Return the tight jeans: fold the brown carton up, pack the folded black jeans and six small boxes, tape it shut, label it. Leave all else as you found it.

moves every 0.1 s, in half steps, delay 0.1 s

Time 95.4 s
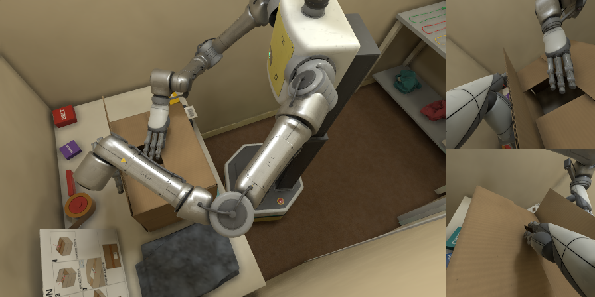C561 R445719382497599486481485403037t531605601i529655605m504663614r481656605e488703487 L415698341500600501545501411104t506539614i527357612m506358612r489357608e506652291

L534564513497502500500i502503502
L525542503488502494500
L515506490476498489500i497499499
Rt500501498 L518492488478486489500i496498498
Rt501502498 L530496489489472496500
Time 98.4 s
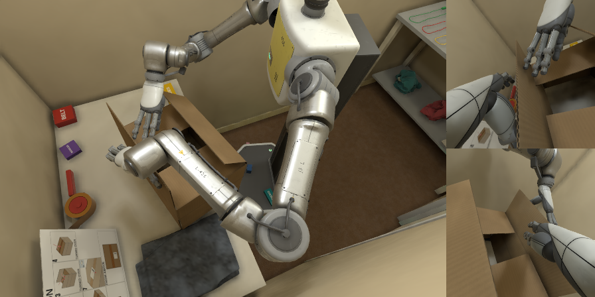C561 R445688383496599485482485403038t530604601i529655605m504663614r472659601e477691484 L437684334504600496582494443104t506539615i525358612m506358612r489357608e531641276

R503432503r506499503 L503398503t500501499
R504472505r507498504 L503400503
L503430503
hold
Rr501499501 L501496502
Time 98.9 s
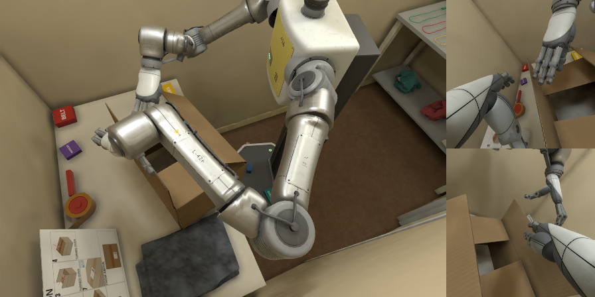C561 R445677383496599485482485403038t530604601i529655605m504663614r480657605e471683481 L437662334504600496582495443104t506539614i525358612m506358612r489357608e529630277

hold
R503498500
hold
hold
R504496505 L504500505
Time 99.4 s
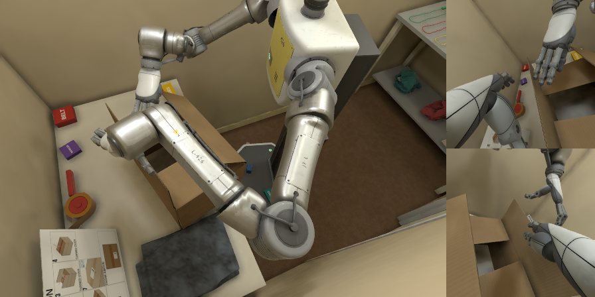C561 R445677383497599485482485403038t530604601i529655605m504663614r481656605e471683481 L437662334504600496582494443104t506539614i525358612m506358612r489357608e529629277

hold
L503498503
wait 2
B498500499
B489498496
B475495491
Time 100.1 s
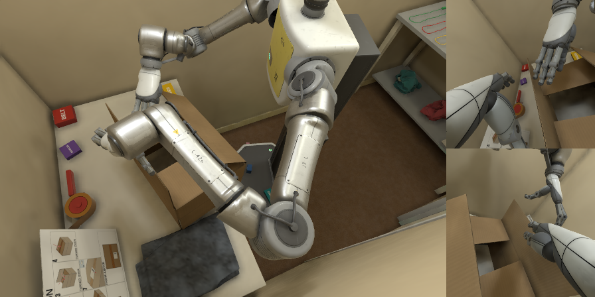C561 R445677383497599485482485403038t530604601i529655605m504663614r481656605e471683482 L437662334504600496582494443104t506539614i525358612m506358612r489357608e529629277

B462493486
B451491482
B443490479
B440489478
B442489478
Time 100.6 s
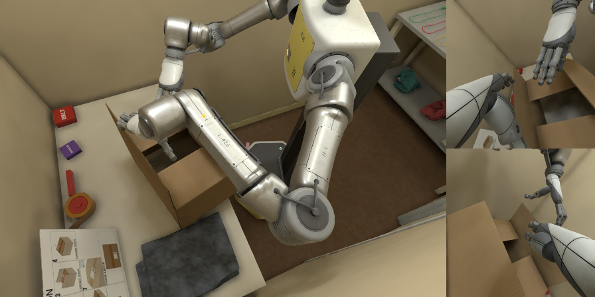C561 R465677396496599486476485404038t530604601i529655605m504663614r481656605e495684493 L454662347504600496579494439104t506539614i525358612m506358612r489357608e543629285

B448490480
B457492484
L496502501 B469495489
B483497494
hold
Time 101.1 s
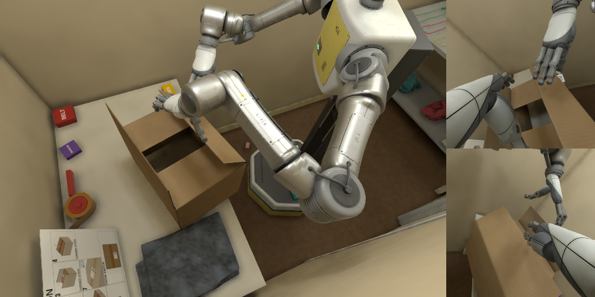C561 R488677410495599486470485406038t530604601i529655605m504663614r481656605e525683504 L474662362503600495575495434104t506539614i525358612m506358612r489357608e557630294

hold
hold
hold
hold
hold
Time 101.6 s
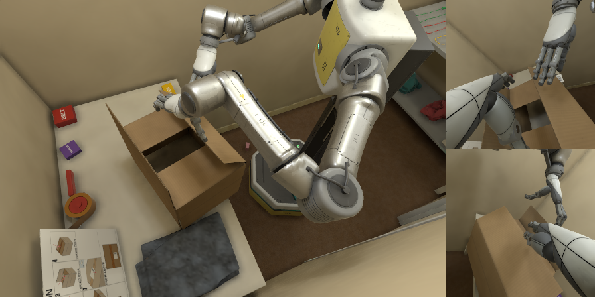C561 R487677410495599486470485406038t530604601i529655605m504663614r481656605e526683505 L473663362504600495574494433104t506539614i525358612m506358612r489357608e558630295

R504498502
hold
hold
R508502501
R538522493504496499500
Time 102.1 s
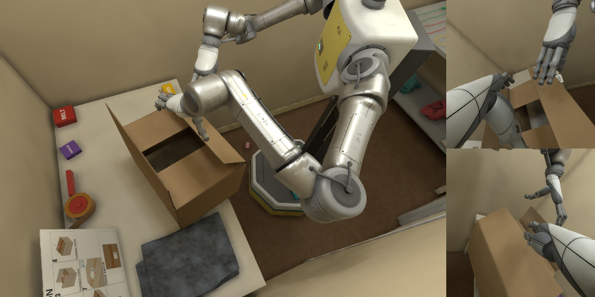C561 R488677410495599486470485406038t530604601i529655605m504663614r481656605e526683505 L474662362503600495574494434104t506539614i525358612m506358612r489357608e558630295

R567546481509492498500e508512504
R584558476512490498500e506508511
R584560476513490497500
R581562476512490496500
R581560476512490496500e505506496
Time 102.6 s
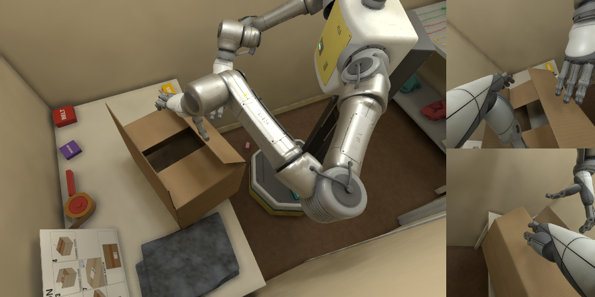C561 R504689406497600494476493403038t530604601i529655605m504663614r481656605e528687505 L474662362503600495574494434104t506539614i525358612m506358612r489357608e558630295

R584560476510490497500e500500497
R582560477510490497500e497498493
R582564477510490497500e497500487
R573566479510492497500e508510481
R550578482507494497500
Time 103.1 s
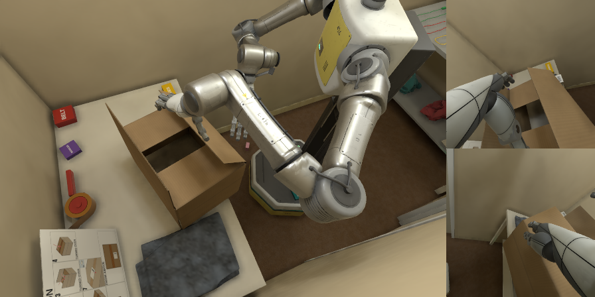C561 R526706399500600505485505401038t530604601i529655605m504663614r481656605e529688503 L474662363503600495574494433104t506539614i525358612m506358612r489357608e558630295

R526592487503496497500
R509600492502498499500
R499596496
R496558498
R498520501
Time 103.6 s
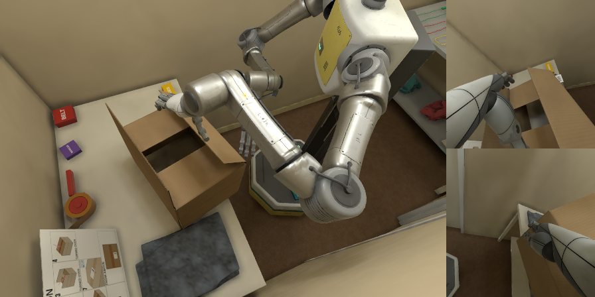C561 R532730395501600509488509401038t530604601i529655605m504663614r481656605e537697501 L474662363503600495574494433104t506539614i525358612m506358612r489357608e558630295

hold
hold
hold
hold
R500498503
hold
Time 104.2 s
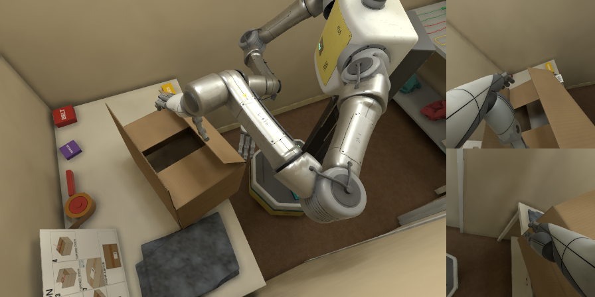C561 R532733395501600509488509401038t530604601i529655605m504663614r481656605e538698502 L474662362503600495574494434104t506539614i525358612m506358612r489357608e558630295

hold
R501498502
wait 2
R491498492
R479498484
R477498478500504500500
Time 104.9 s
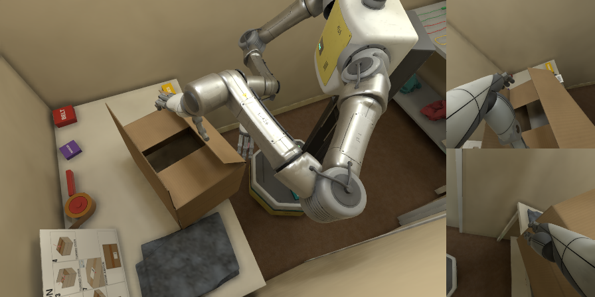C561 R530733394501600509488509401038t530604601i529655605m504663614r481656605e537698501 L474662363503600495574494434104t506539614i525358612m506358612r489357608e558630295

R479498474500508500500
R480498470498510501500
R482498468498510501500
R482498468498512501500r499501499
R480498470498512501500
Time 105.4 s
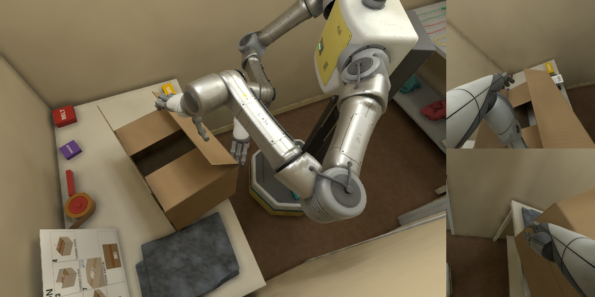C561 R524733386502600509480509402038t530604601i529655605m504663614r482656606e536696493 L474662362503600495574494434104t506539614i525358612m506358612r489357608e558630295

R479498471498512501500r498501499
R479498471500512500500
R478498469500512500500
R479496468500512503500r498501499
R480498470500512503500r500499500e490480469
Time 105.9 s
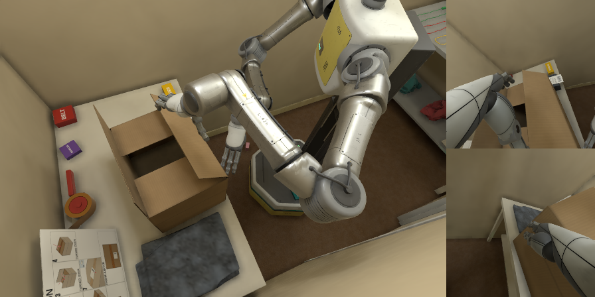C561 R517733377504600509470509405038t530604601i529655605m504663614r480657605e536695484 L474662362503600495574494434104t506539614i525358612m506358612r489357608e558630295

R483498473498512501500e480470475
R492498481498510501500e482474484
R508496491498508501500e487482493
R533496509r500499501e490490510
R549498519r500501500e498504520
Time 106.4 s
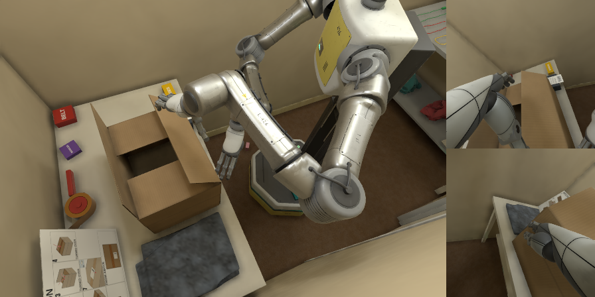C561 R516733371503600508461509408038t530604601i529655605m504663614r481656605e533690478 L474662362503600495574494433104t506539614i525358612m506358612r489357608e558630295

R539498517
hold
hold
R500500500
hold
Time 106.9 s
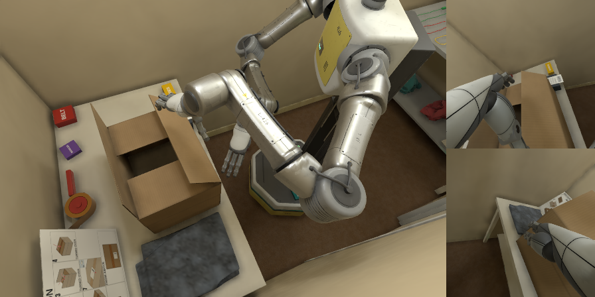C561 R522733374503600508461509408038t530604601i529655605m504663614r481657605e533691481 L474662362503600495574494434104t506539614i525358612m506358612r489357608e558630295

R503498503
hold
R504498505
hold
hold
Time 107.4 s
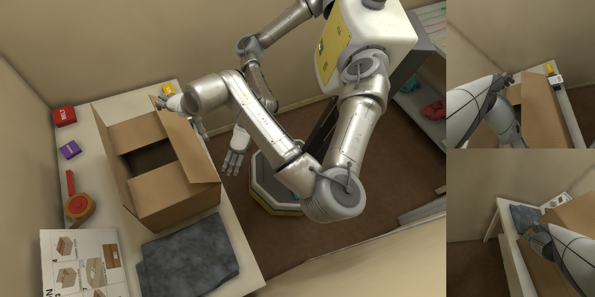C561 R522733374503600508461509408038t530604601i529655605m504663614r481657605e533691481 L474662363503600495574494433104t506539614i525358612m506358612r489357608e558630295

hold
B497498500
B489494500
B477487499
B466480499
B457475499
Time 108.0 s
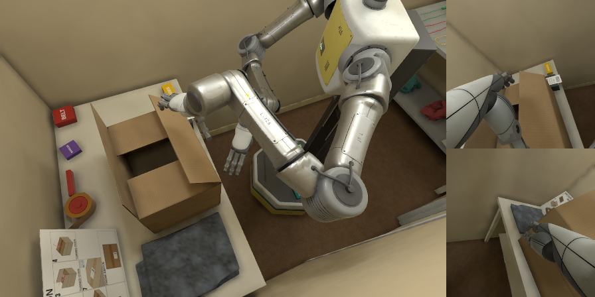C561 R525734376504600508461509408038t530604601i529655605m504663614r481657605e538691484 L478663364504600496574494433104t506539614i525358612m506358612r489357608e563630297

R509494505 B451471499
B447469499
B447469499
B450471499
B455474499
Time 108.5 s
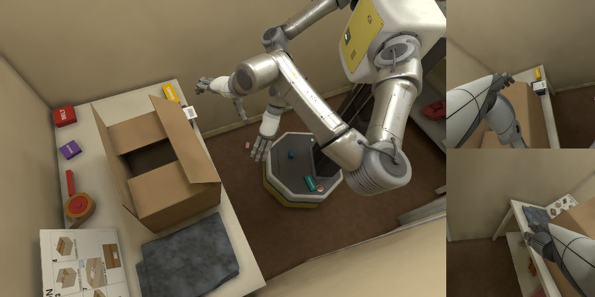C561 R553733391503600508461509408038t530604601i529655605m504663614r481657605e565691498 L506662380503600495574495433104t506539614i525358612m506358612r489357608e589630311

B463479499
B473485499
B485491500
hold
hold
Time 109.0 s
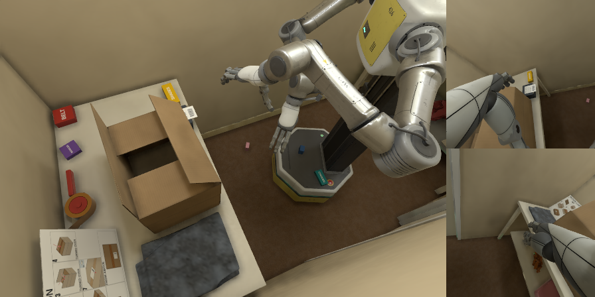C561 R571733401503600508461508409038t530604601i529655605m504663614r481657605e582691507 L524662390503600495574495433104t506539614i525358612m506358612r489357608e606630321

hold
hold
hold
hold
hold
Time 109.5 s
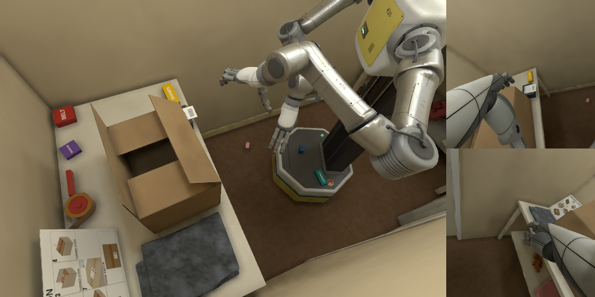C561 R570733400503600508461509408038t530604601i529655605m504663614r481657605e582691508 L523662389503600495574494433104t506539614i525358612m506358612r489357608e607630321

hold
hold
hold
Rt499498503i500498502
Rt495478519i499489511m501496503r501497503
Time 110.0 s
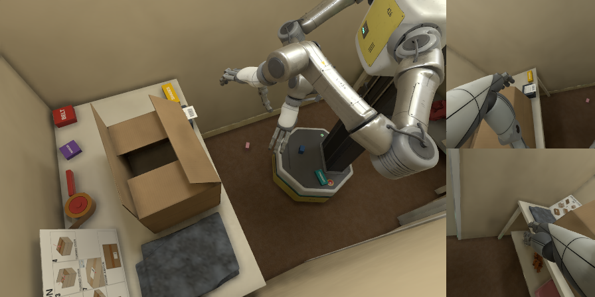C561 R570733400503600508461509408038t530604601i529655605m504663614r481657605e582691508 L523662389503600495574494433104t506539614i525358612m506358612r489357608e606630321

Rt487442534i497474522m501480514r503489510
Rt482407530i497465525m502464519r505478517
Rt484408513i498474517m501461515r506467520
Rt490439499i498481509m501475507r505469515
Rt496471495i499491504m500485502r503479508
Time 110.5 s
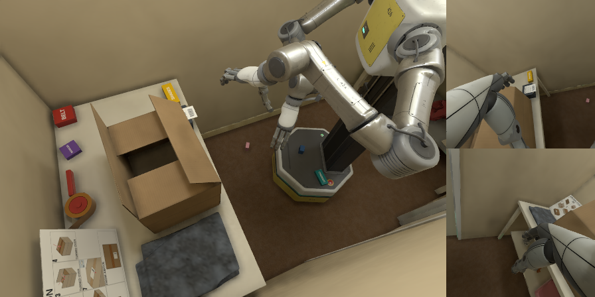C561 R570733400503600508461509408089t513519638i526621631m506628634r486634623e582691508 L523662389503600495574494433104t506539614i525358612m506358612r489357608e606630321

Rr501491503
hold
R500510523498506501500t501504501i500494501m500495500r500495501 L508520501
R495534561497518503500t501508501i500491501m500493500r500492500 L516560497
R492550589497528503500t502511500i500489500m500490499r500490500 L523590497
